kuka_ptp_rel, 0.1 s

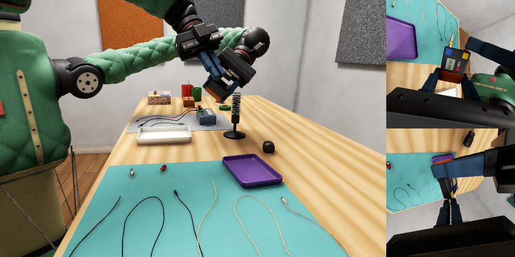R joints 128 -9 -101 94 85 -80 128, 639 369 237, 67 0 -75, 31 91 27, 5. L joints -11 106 14 113 156 -69 153, 599 411 185, -4 -79 -61, -64 -45 63, 49. Torso joints 449. Camera 1012 -82 285, -68 67 -31, 70 71 0

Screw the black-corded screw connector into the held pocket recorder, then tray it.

R: PTP_REL {A1 -0.05, A2 0.12, A3 0.00, A4 -0.13, A5 -0.02, A6 0.01, A7 -0.24}
R: GRIP(0.0)
L: GRIP(39.7)
